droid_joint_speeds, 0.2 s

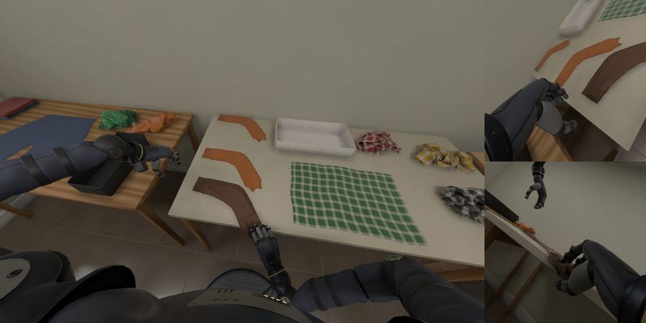R joints 31 29 -121 95 -82 -82 124, 322 -9 795, 71 41 -58, 50 29 82, 41, tips 15 21 124, 21 71 125, 4 82 126, -13 72 122, -28 74 109. L joints 57 83 -75 113 78 -38 2, 472 351 963, 0 0 -100, -87 49 0, 50, tips 15 -14 124, 21 -79 126, 4 -79 125, -13 -79 122, -28 -82 109. Torso joints 768. Base. Head 8 50. Camera 126 11 1475, 64 9 -77, 14 -99 0

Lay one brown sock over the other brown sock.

[0.04, 0.03, 0.03, 0.09, 0.03, 0.04, -0.06, 0.64, 0.000, -0.003, 0.000, 0.000, -0.014, 0.000, 0.000, -0.007, 0.000, 0.000, -0.019, 0.000, 0.000, -0.015, 0.000, 0.00, 0.00, 0.00, 0.00, 0.00, 0.00, 0.00, 0.47, 0.000, 0.000, 0.000, 0.000, 0.000, 0.000, 0.000, 0.000, 0.000, 0.000, 0.000, 0.000, 0.000, 0.000, 0.000, 0.000, 0.000, 0.000, 0.00, 0.00, 0.00]
